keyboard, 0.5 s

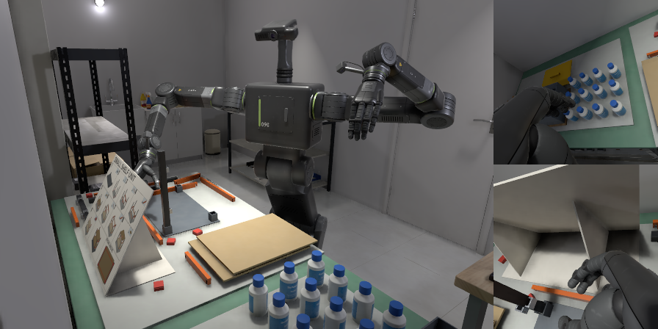R -355 456 1139, 61 58 -54, -77 27 -57, 38, tips 15 21 124, 24 73 126, 6 74 125, -10 40 66, -22 39 60. L 312 191 916, 0 100 0, 51 0 86, 96, tips 15 12 123, 21 -106 124, 4 -106 125, -13 -107 122, -28 -104 102. Base. Camera 598, 0 30 95, 100 0 0

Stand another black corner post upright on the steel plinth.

R> a69 f14 w64 i22 e9 l1
